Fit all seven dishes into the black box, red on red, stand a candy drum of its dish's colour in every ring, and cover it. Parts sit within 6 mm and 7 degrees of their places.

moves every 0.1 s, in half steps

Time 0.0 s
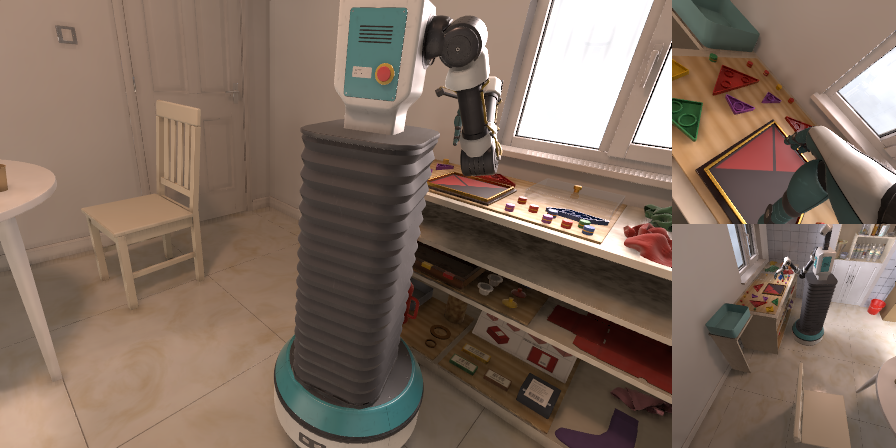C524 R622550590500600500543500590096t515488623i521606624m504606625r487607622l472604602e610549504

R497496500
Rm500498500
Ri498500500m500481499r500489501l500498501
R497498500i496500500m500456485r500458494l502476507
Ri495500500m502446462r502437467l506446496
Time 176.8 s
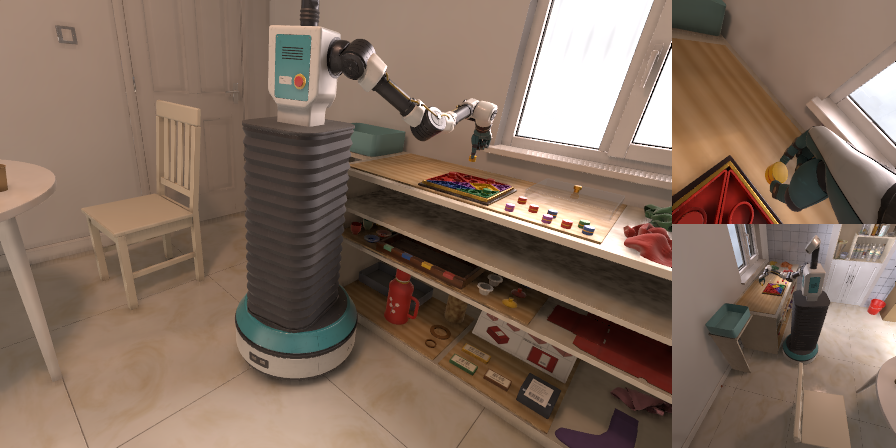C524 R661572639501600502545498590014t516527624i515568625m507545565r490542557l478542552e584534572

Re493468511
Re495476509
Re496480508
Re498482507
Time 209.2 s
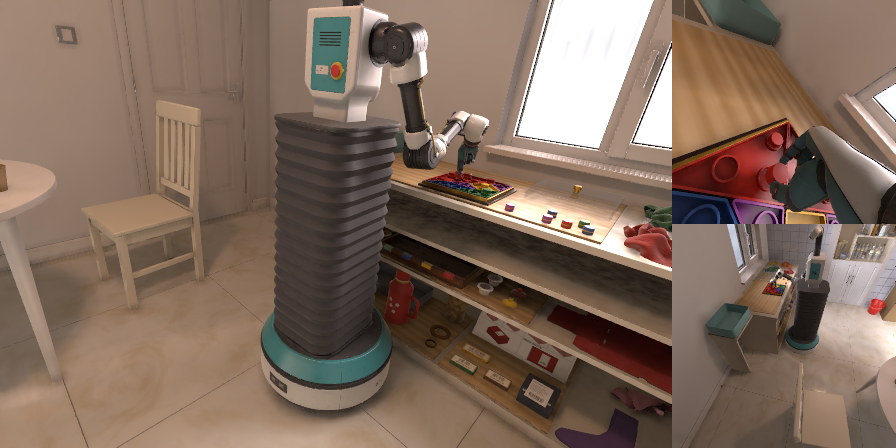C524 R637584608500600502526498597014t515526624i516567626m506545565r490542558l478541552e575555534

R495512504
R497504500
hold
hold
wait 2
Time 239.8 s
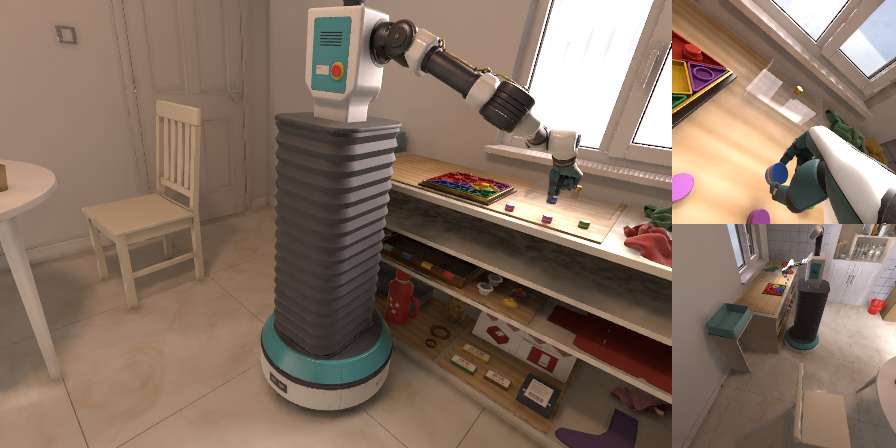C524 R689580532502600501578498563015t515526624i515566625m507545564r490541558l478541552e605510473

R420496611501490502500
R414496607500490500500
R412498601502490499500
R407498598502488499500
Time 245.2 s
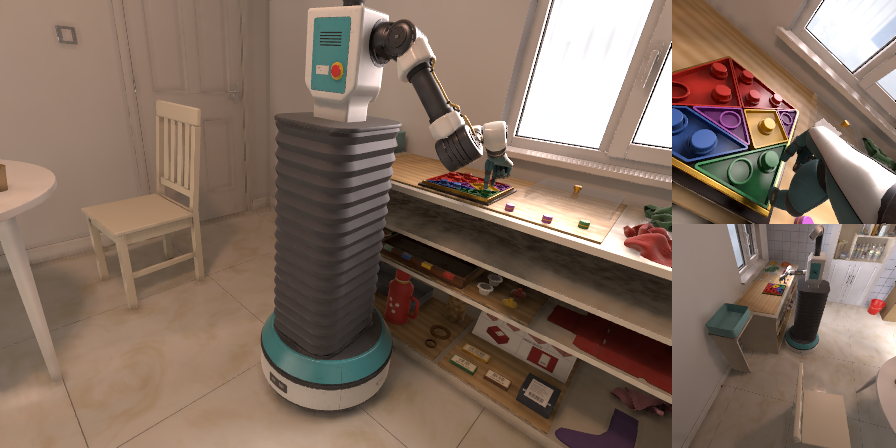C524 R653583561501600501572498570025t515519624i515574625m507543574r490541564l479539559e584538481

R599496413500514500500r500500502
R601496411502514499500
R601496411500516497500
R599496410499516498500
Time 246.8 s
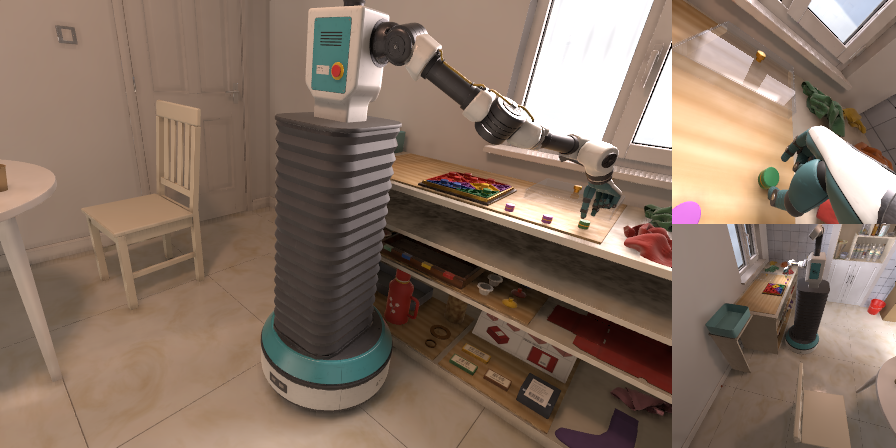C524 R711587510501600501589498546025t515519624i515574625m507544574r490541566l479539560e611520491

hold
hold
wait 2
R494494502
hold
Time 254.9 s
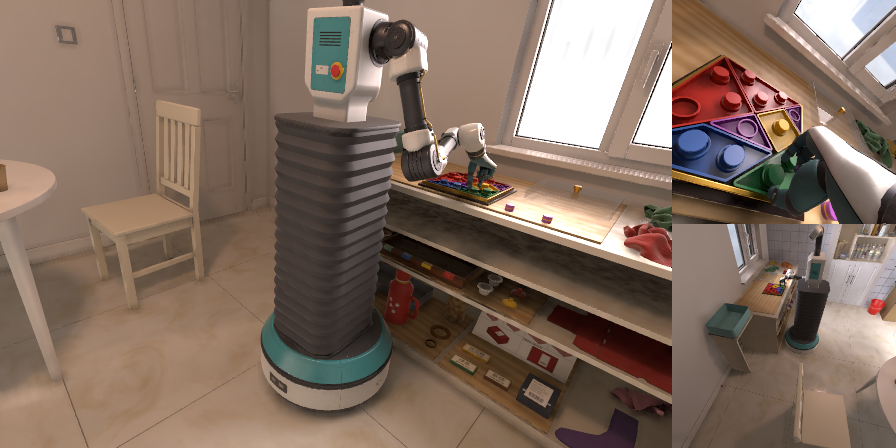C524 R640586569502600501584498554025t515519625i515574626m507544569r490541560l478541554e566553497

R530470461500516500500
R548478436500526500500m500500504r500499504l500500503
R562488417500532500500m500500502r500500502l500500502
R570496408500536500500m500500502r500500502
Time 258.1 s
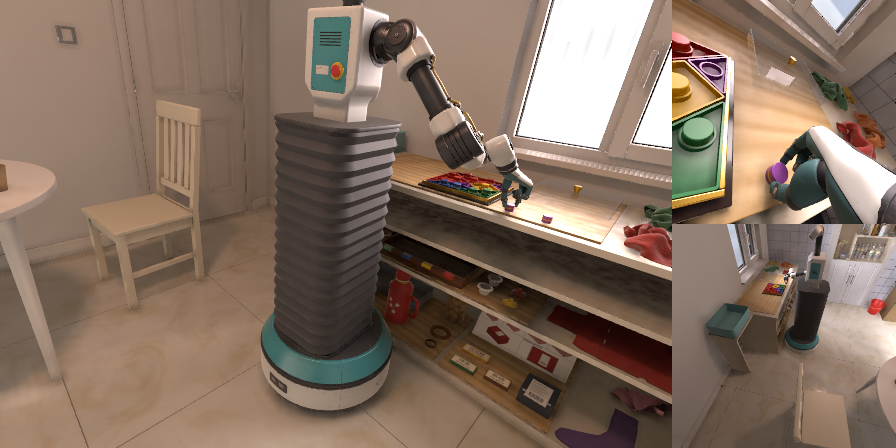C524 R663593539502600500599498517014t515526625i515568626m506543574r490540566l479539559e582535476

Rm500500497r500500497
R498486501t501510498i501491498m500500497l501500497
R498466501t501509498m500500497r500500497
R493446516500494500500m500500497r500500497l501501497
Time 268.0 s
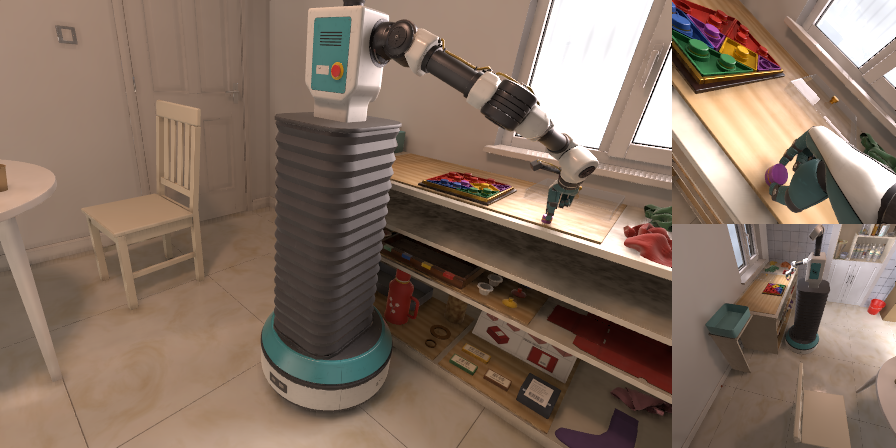C524 R684593517501600502545498589015t515524625i515566626m507544574r490540566l478539560e605509473

R498494501t500510498m500500497r500500497l501500497
R498476501t500509498m500500497r500500497l500500498
R498456504i500492498m500500497r500500497l500500498
R496438524m500500497r500500497l500500498
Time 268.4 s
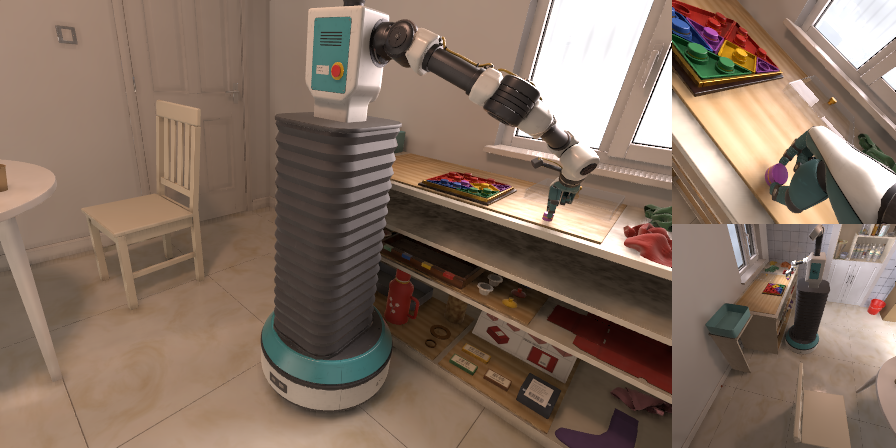C524 R684590517501600502545498589014t515525624i515565625m507544569r490540562l479540556e607505472

R492436550
R486450585m500500497r500501498l500501498
R485472609
R487488624
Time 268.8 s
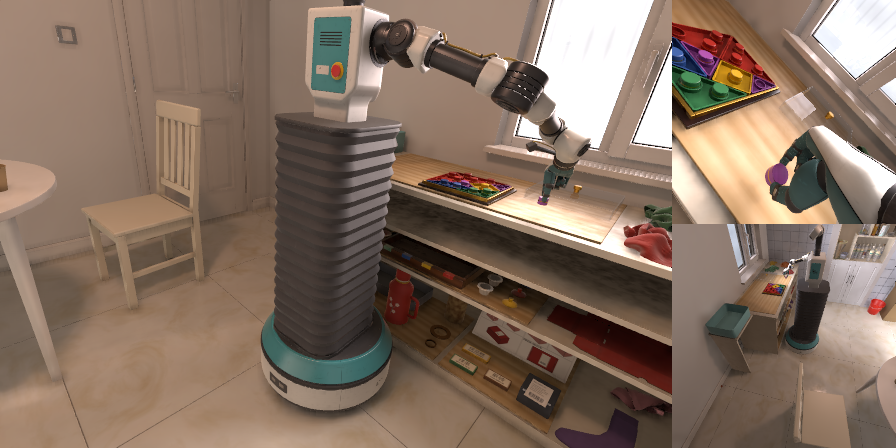C524 R682581528501600502545498590014t515525624i515565625m507544566r490541559l479540554e608502472

R488494628m500501498r499501498l500501498
R489496630
R489496630
R487496631
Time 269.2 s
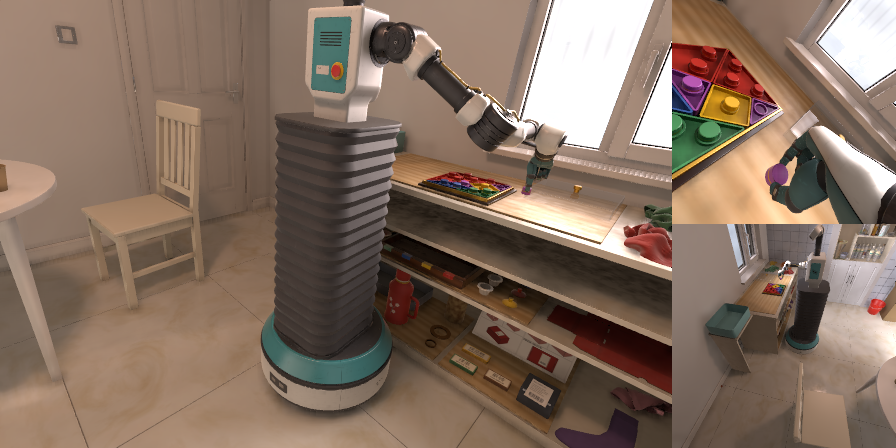C524 R680580556500600502545498589015t515525624i515565625m507545564r490542557l478541552e604526488

R488496628
R486498629
R486498627
R487504611
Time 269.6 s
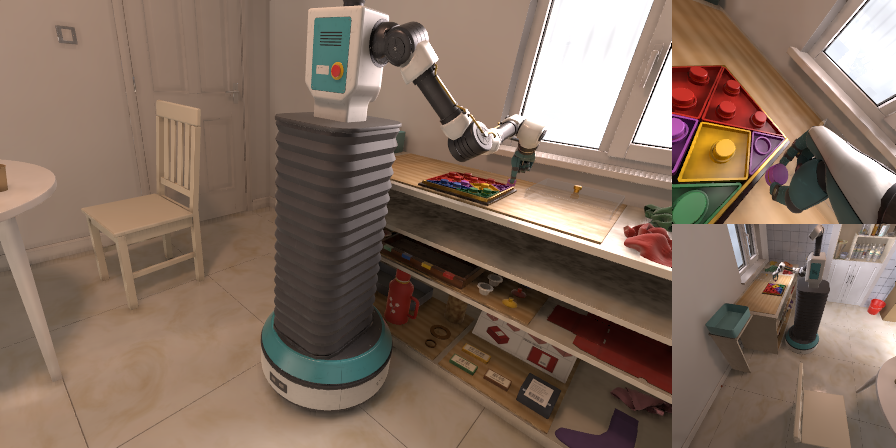C524 R678581580500600502545498589015t515525624i515565625m507545564r490542557l478541552e602539514

R490510590
R493516555
R496520527
R496516508
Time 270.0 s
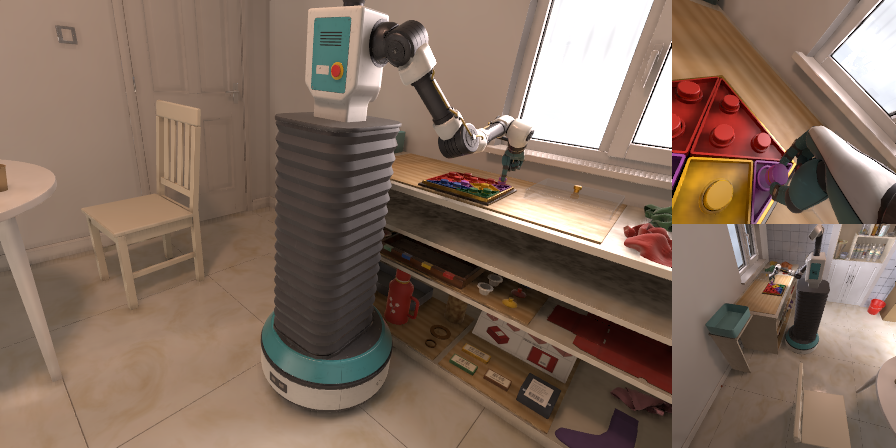C524 R677583593500600502545498589015t515525624i515565625m507545564r490542557l478541552e600541529

R497508503
R497500500
hold
hold
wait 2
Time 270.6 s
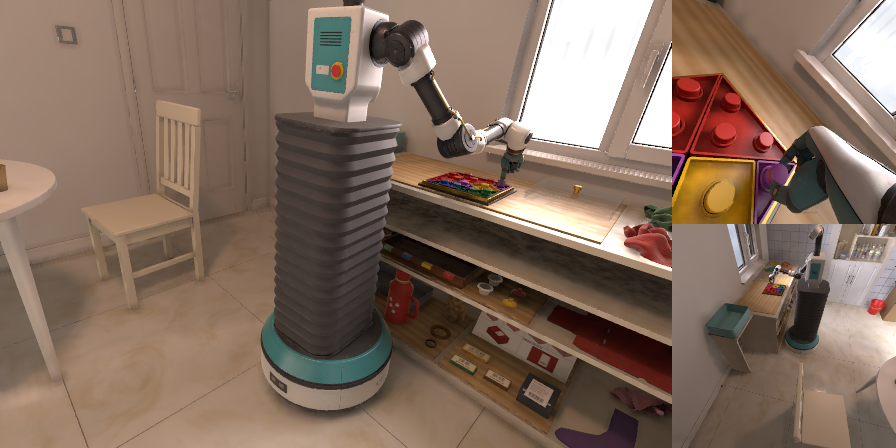C524 R677586594501600502545498589015t515525624i515565625m507545564r490542557l478541552e599541529

R497496497
hold
hold
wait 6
R497498500
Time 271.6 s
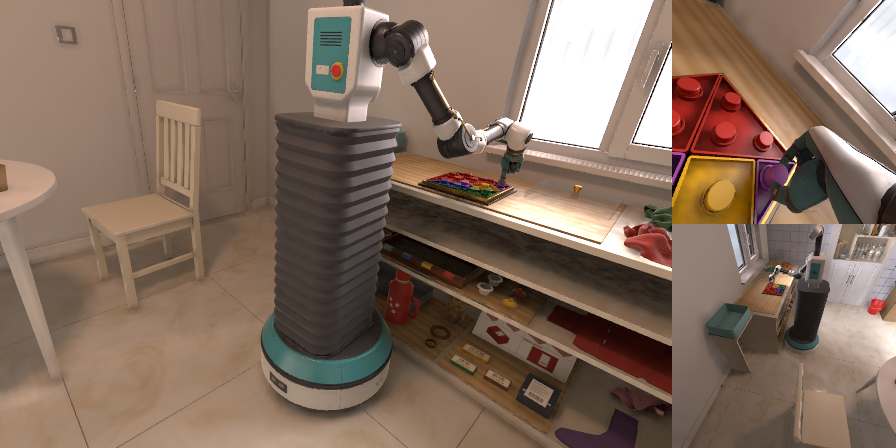C524 R677586593501600502545498589015t515525624i515565625m507545564r490542557l478541552e599541529

R496502501
R496508501
R496512501
R497510500
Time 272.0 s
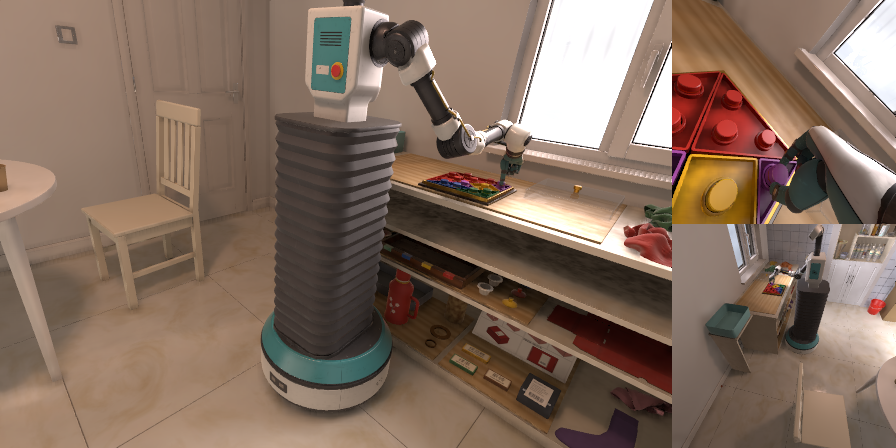C524 R677588593501600502545498589015t515525624i515565625m507545564r490542557l478541552e599542529

R497508500
R497504500
R497502500
hold
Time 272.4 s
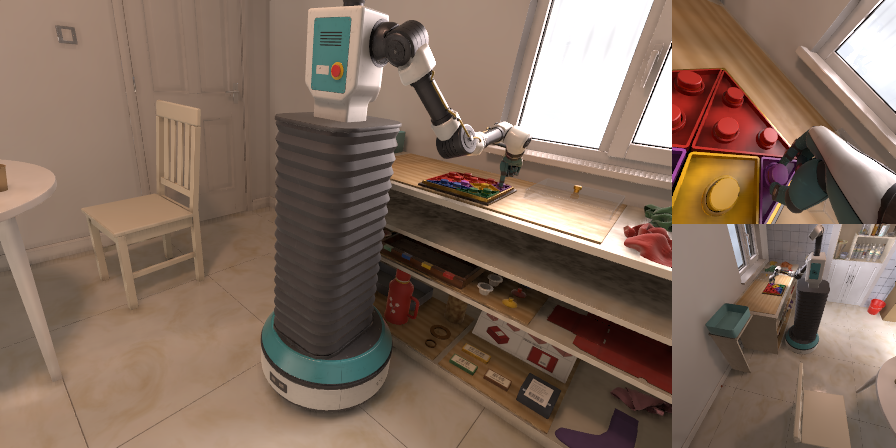C524 R677589593501600502545498589015t515525624i515565625m507545564r490542557l478541552e599542530

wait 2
Rt500504499i501496499
R497494500t499500500i500499500
R497492500t500498500i500502500
R497490500t500496500i500504500
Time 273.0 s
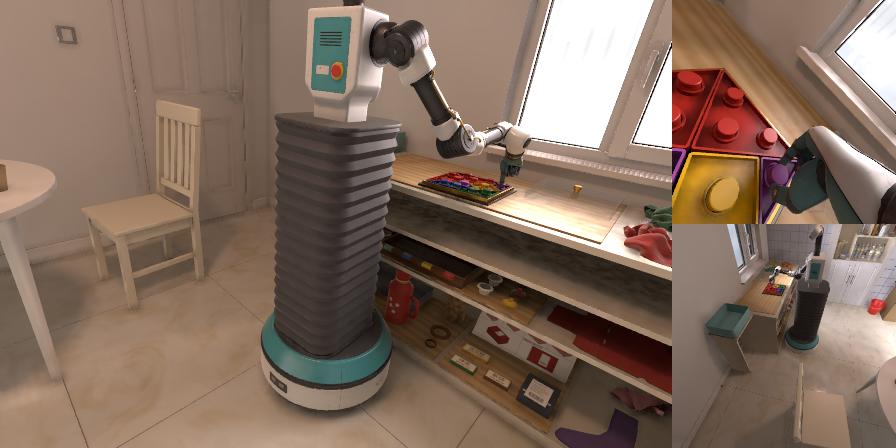C524 R677589593501600502545498589017t514524624i515566626m507545564r490542557l478541552e599542530

R497482500t501493500i500509500m500500502r500500502l500500501
R496468495t500496500i500507500m500499505l501498503
R499450480500494500500t500499500m500499507r500499506l500499502
R501438456500488500500m499499507r500500504l501498503
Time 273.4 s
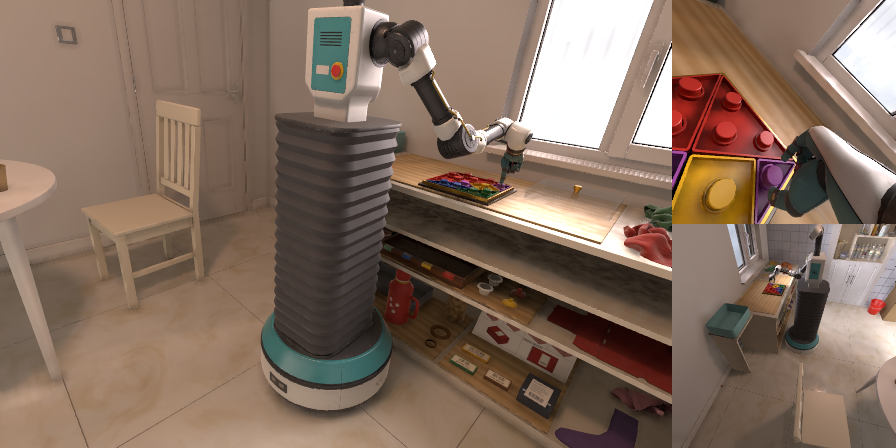C524 R677586593501600502545498589026t515518624i515574626m507544568r490542559l478540554e600541527

R503446418501480502500r500500504l501498503
R504466387501472502500m500500503l501498503
R502484368500466503500r500500502l500500502
R499492365501464504500m500500501r500500502
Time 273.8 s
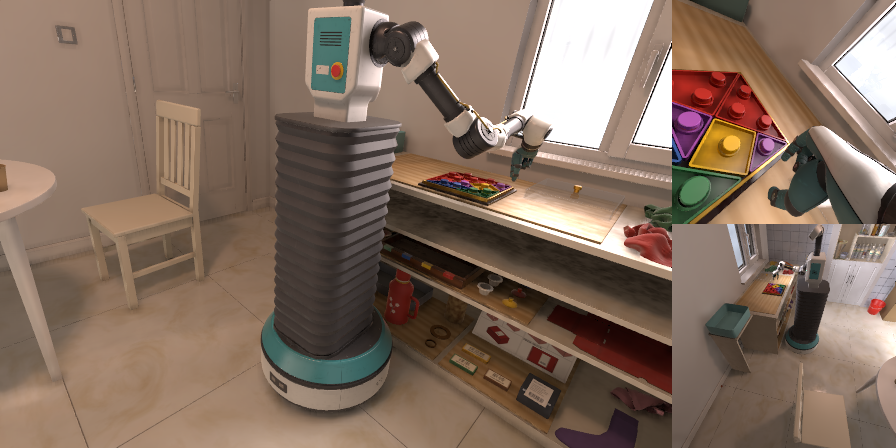C524 R678577576500600502531498595025t515519624i515575626m506543574r490541564l479538557e606534506

R493494364501464504500l500500501
R491496364503464503500r500499501l500500501
R486496365501464502500l500500501
R485496366500464503500
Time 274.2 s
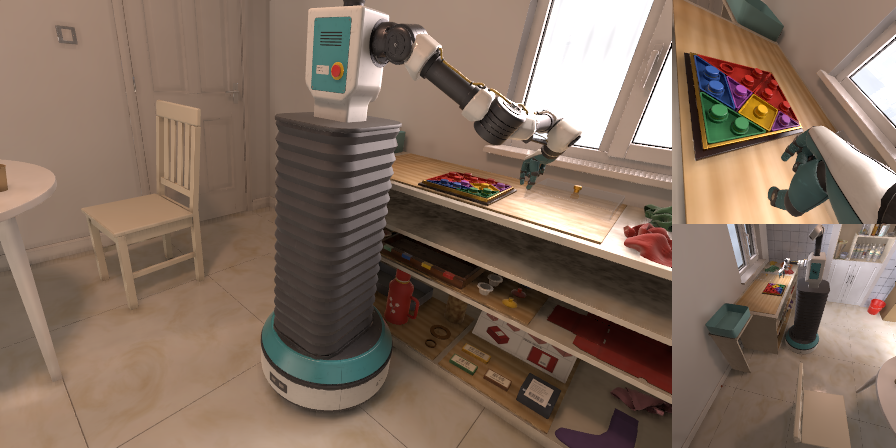C524 R676577547498600502504498600025t515519624i515575626m506543574r490540566l478538559e609518485

R479496365498464504500
R475496366501464504500
R470496367501464504500
R465496367500464503500
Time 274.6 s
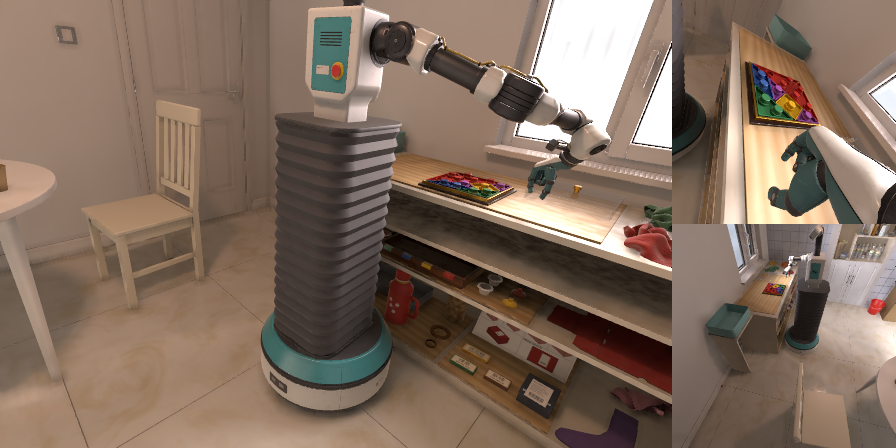C524 R672577521495600502480497598025t515519624i515575626m506543574r490540566l478539559e611503476

R459496369498464504500
R454496370498464504500
R451496372498464504500
R446496372497464503500
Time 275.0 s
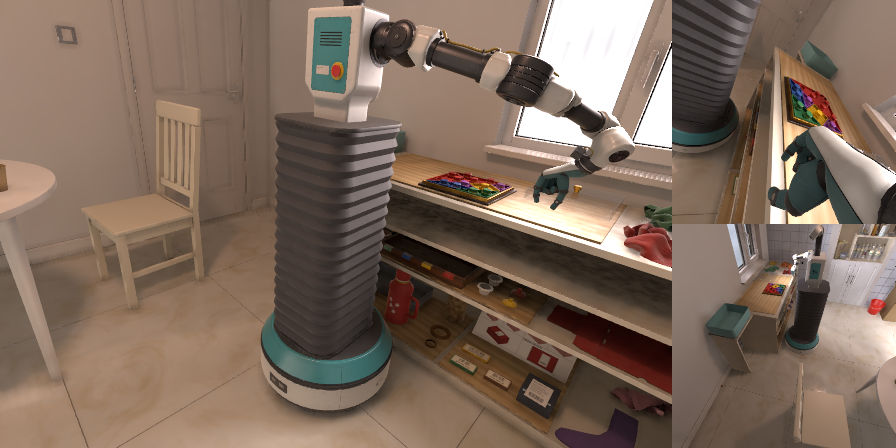C524 R665577496494600500457497590025t515519624i515575626m506543574r490540566l478539559e611494473

R441496376497464503500
R437496376497464503500
R433496379498464504500
R430496381495466504500
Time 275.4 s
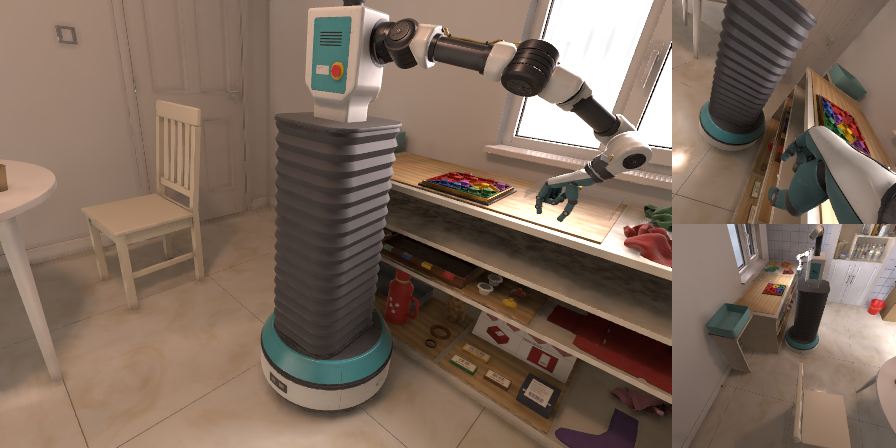C524 R655577472493600497437498578025t515519624i515575626m506543574r490540566l478539559e611488471

R434494399497470503500
R443494420497476503500
R455492444497482503500
R467494465497488503500
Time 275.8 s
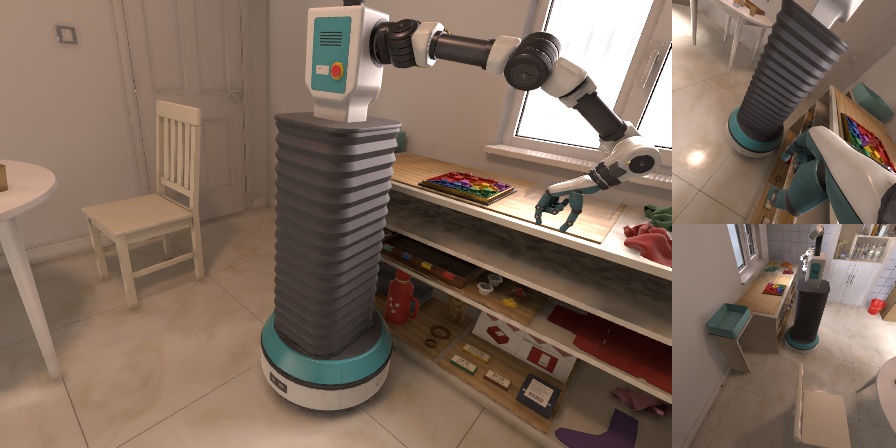C524 R646578456492600495426498567025t515519624i515575626m506543574r490540566l478539559e612484472

R478492482
R485492494500496500500
hold
hold
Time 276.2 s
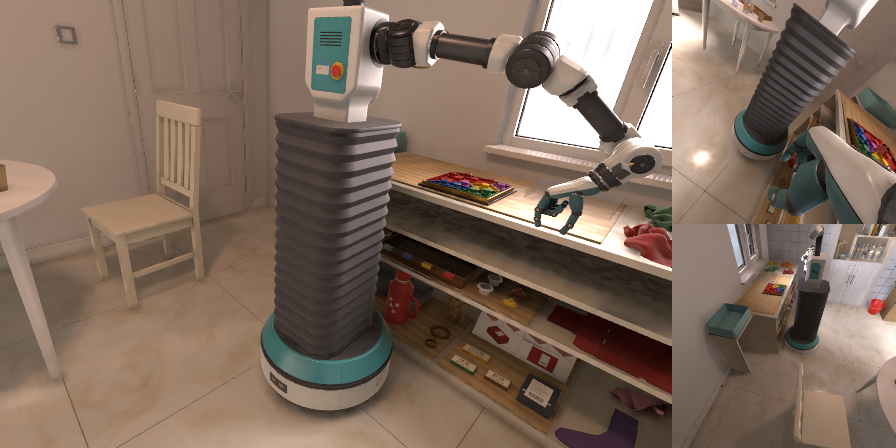C524 R643578452492600494422498563025t515519624i515575626m506543574r490540566l478539559e613483473

hold
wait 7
B499501503
B496503510
B492505518
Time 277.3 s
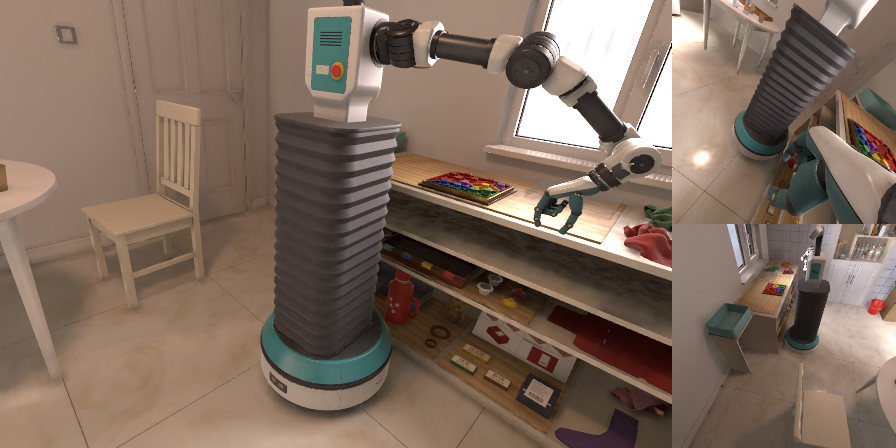C524 R644578453492600494422497563025t515519624i515575626m506543574r490540566l478539559e613483474

B488507526
B485509533
B482511540
B479513547
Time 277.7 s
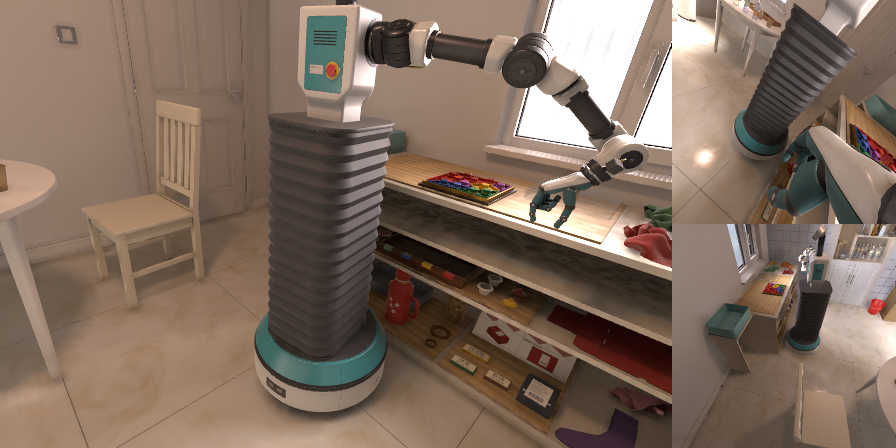C524 R646578464493600493416498555025t515519624i515575626m506543574r490540566l478539559e613483481

B476515554
B474516560
B471517564
B469518570
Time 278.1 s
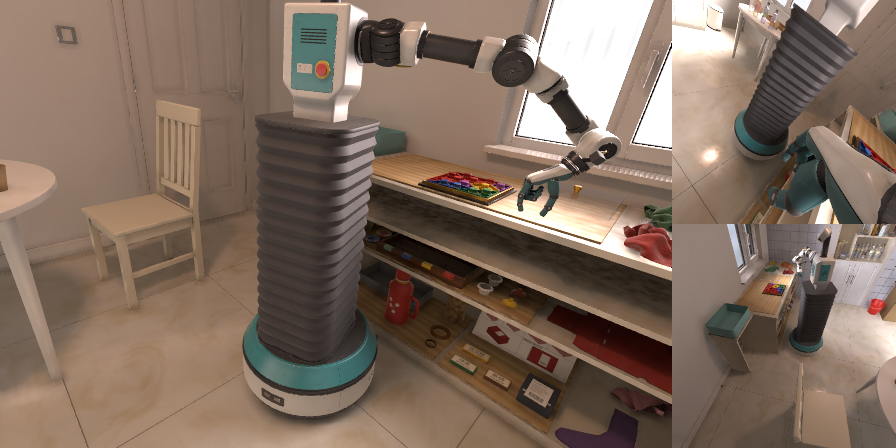C524 R646578481494600492409498542025t515519624i515575626m506543574r490540566l478539559e611483495

B467519574
B465520578
B463521581
B462522583
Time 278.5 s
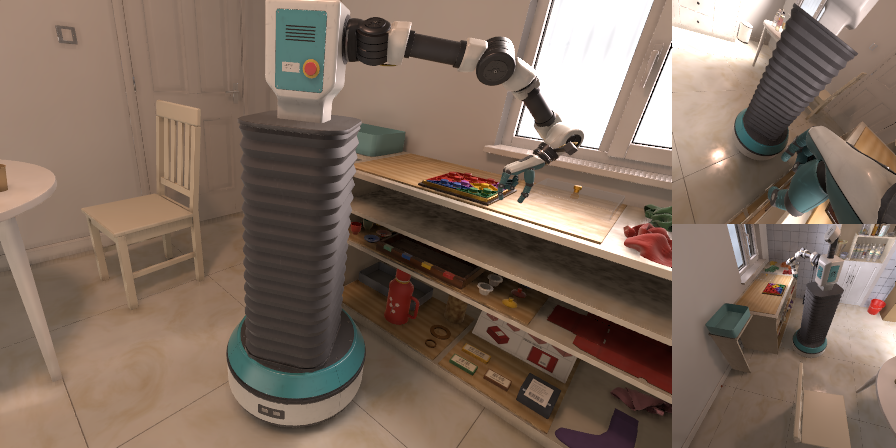C524 R642578510496600491402497518025t515519624i515575626m506543574r490540566l478539559e605483513

B461522585
B461522585
B461522586
B462522585
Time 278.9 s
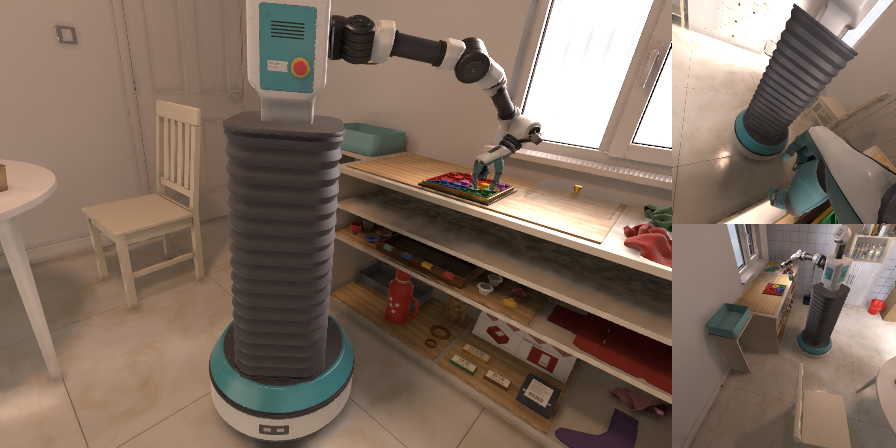C524 R630577536498600490400498493025t515519624i515575626m506543574r490540566l478539559e594483530

B462521585
B463521583
B464521580
B465520577
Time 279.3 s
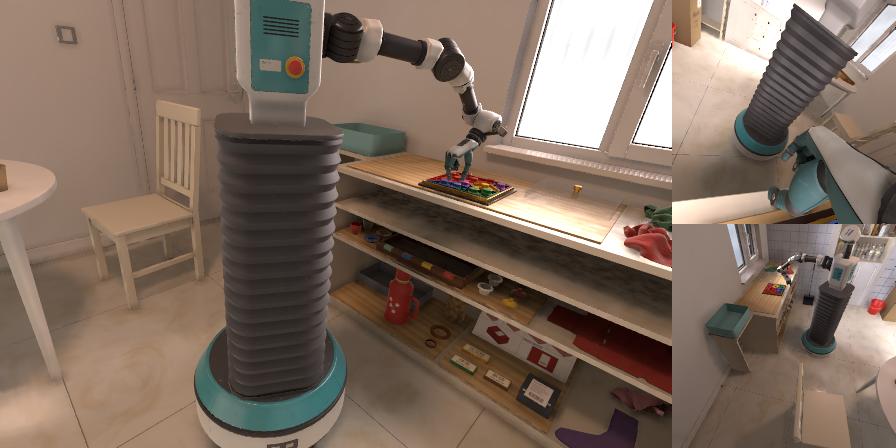C524 R613577559501600490405497469025t515519624i515575626m506543574r490540566l478539559e580483544

B467519572
B470518568
B472516562
B475515556
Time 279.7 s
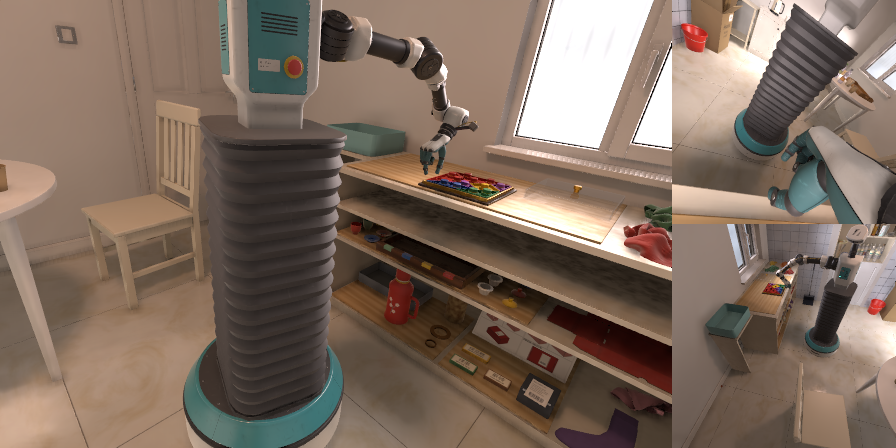C524 R598577572502600491412498452025t515519624i515575626m506543574r490540566l478539559e566483553

B478514550
R495494497 B481512544
B484510536
B487508529
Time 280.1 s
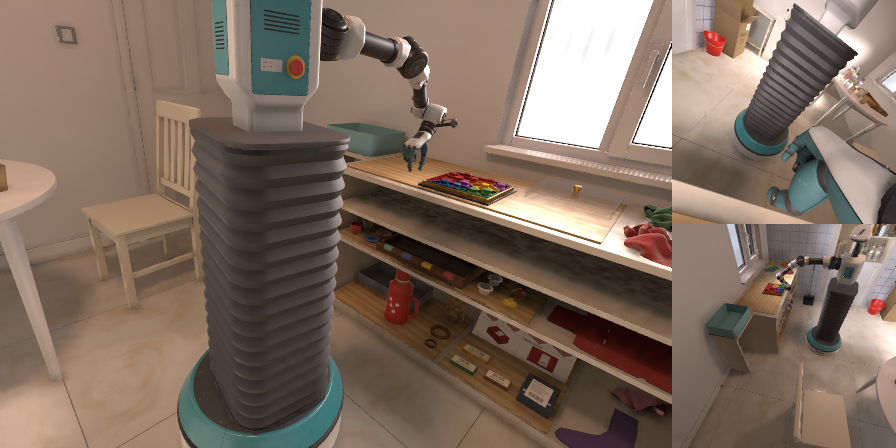C524 R582577581504600491421498439025t515519624i515575626m506543574r490540566l478539559e556484556

B490506522
B494504514
hold
hold
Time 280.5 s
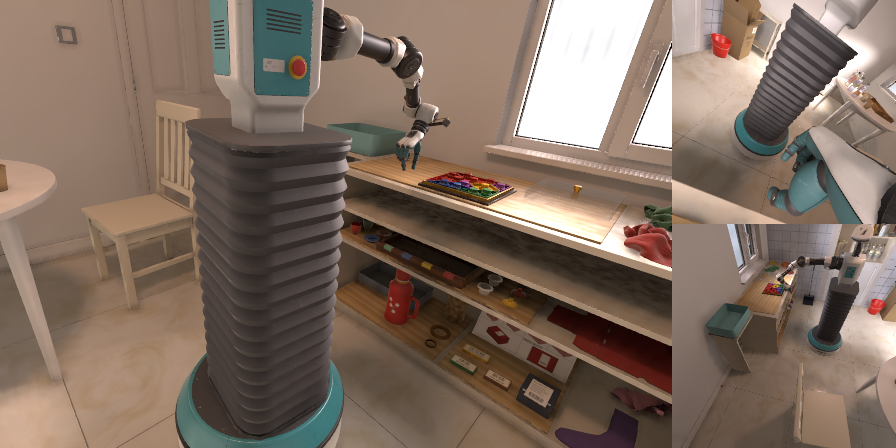C524 R578577583504600491423498436025t515519624i515575626m506543574r490540566l478539559e552484557

hold
R495498484493506495500
R495504471485512491500
R487514459476518486500
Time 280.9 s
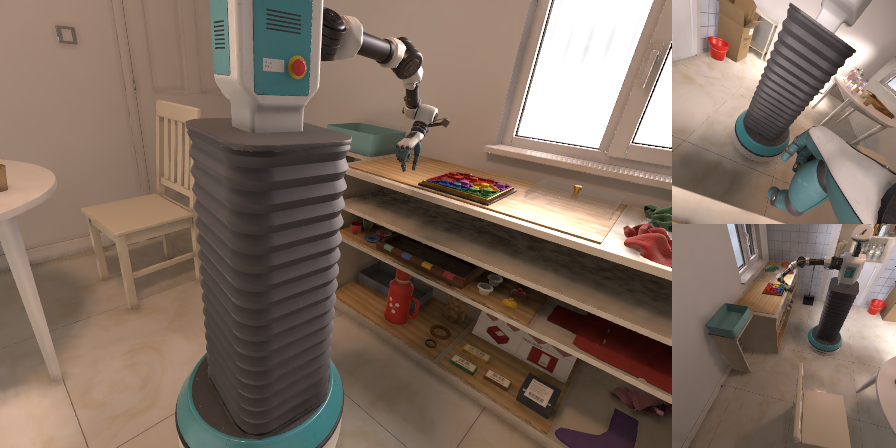C524 R578578582506599486421497439025t515519624i515575626m506543574r490540566l478539559e553485556

R479524458468520479500
R464536465465522472500
R448544480464522465500
R429546501469522458500
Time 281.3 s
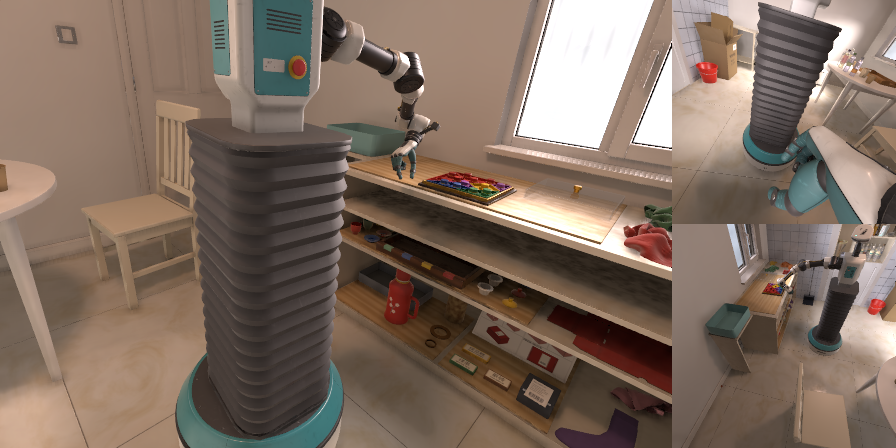C524 R573585575519591464413498451025t515519624i515575626m506543574r490540566l478539559e555497550

R414546521475522453500
R402538541485522446500
R395534551491524441500
R399530556497530433500
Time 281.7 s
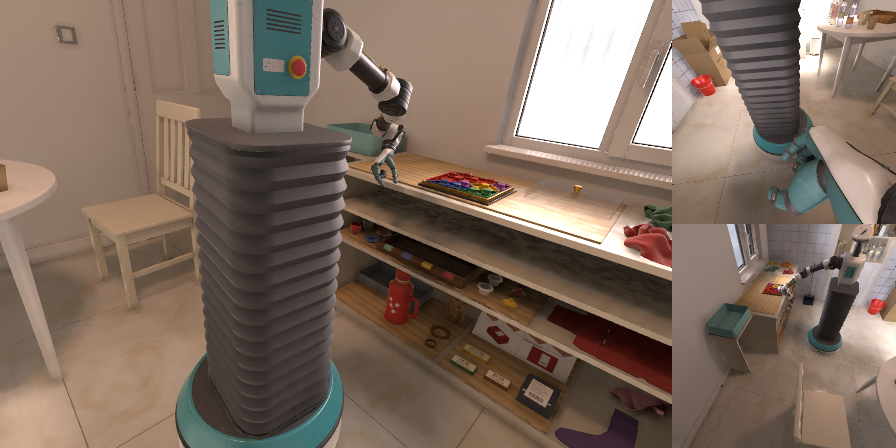C524 R557594581540576448410523464025t515519624i515575626m506543574r490540566l478539559e547515549

R408532548504536428500
R425536535509542426500
R443542518512544426500
R460550504516546428500
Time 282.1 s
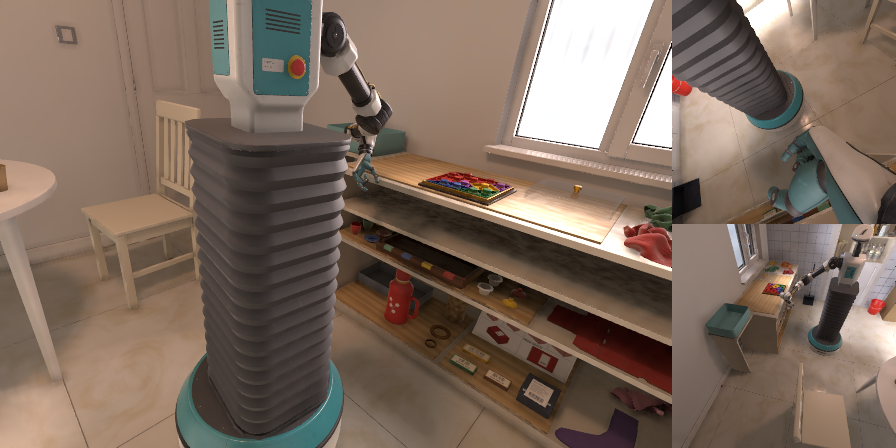C524 R542600588556554437424564488025t515519624i515575626m506543574r490540566l478539559e532530550

R469556494519546428500
R473558489524544427500
R470560485529542428500
R466558486534542431500
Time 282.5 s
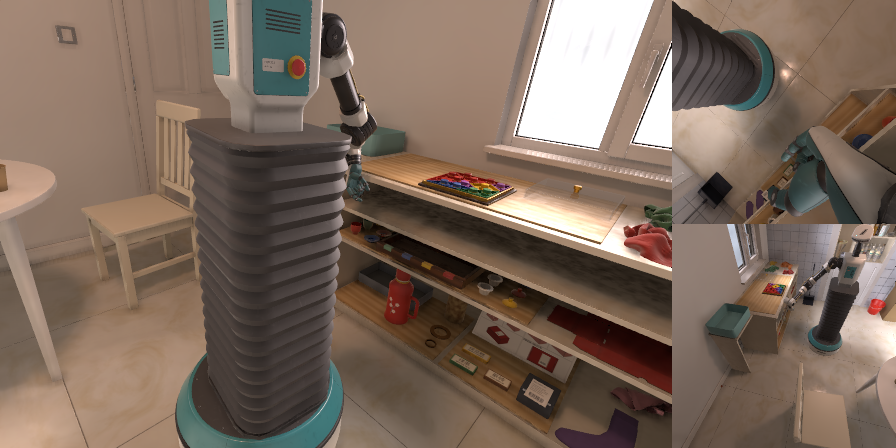C524 R536611587557537426463591517025t515519624i515575626m506543574r490540566l478539559e521540547

R464558488540540432500
R458556493545538435500
R448554496552534437500
R439548500559530442500
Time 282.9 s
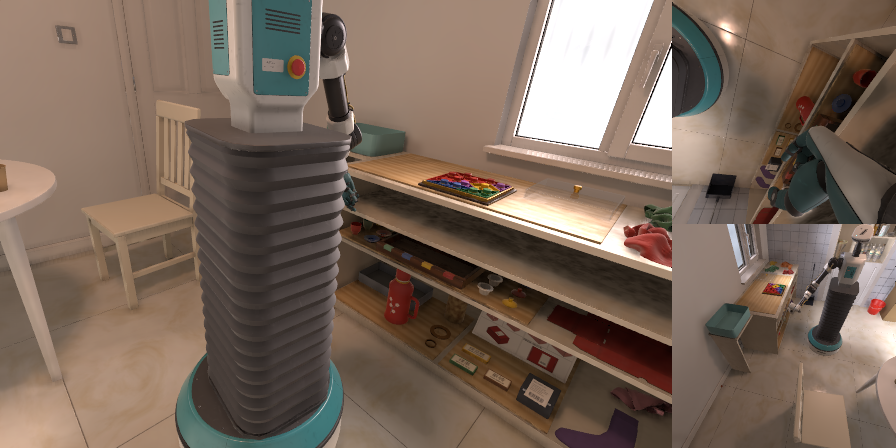C524 R527622586552536422511587547025t515519624i515575626m506543574r490540566l478539559e508548542

R430544505564526449500
R419536511570522456500
R407528516574518464500
R394520518576514473500
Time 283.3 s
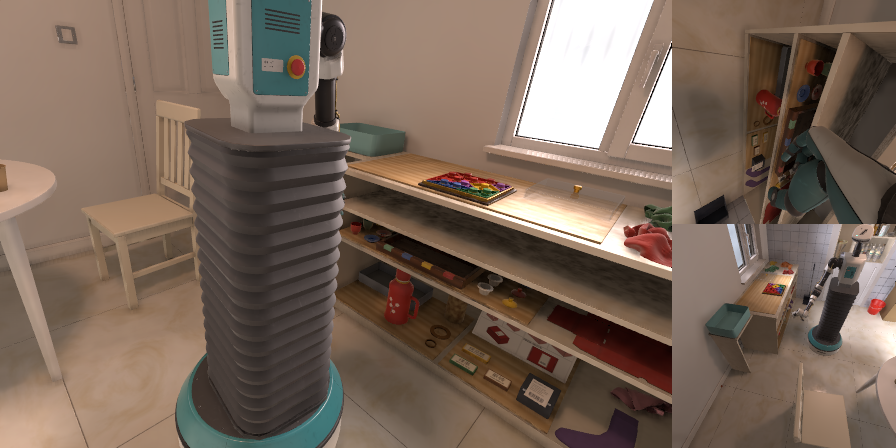C524 R511631589553553434543551575025t515519624i515575626m506543574r490540566l478539559e494554534

R384514522579508480500
R374504522579504490500
R368496521576500498500
R366488518569498506500
